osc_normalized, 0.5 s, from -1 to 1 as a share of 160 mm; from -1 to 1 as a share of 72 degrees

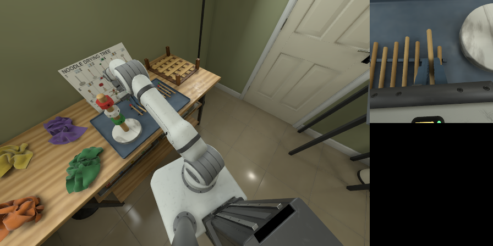R 608 131 60, -57 -27 -77, -43 90 0, 9. Base. Camera -13 115 674, 48 -26 -84, -47 -88 0

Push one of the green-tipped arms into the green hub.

[-0.197, 0.666, 0.446, 0.022, -0.026, 0.500, 0.86, 0.000, 0.000, 0.000]
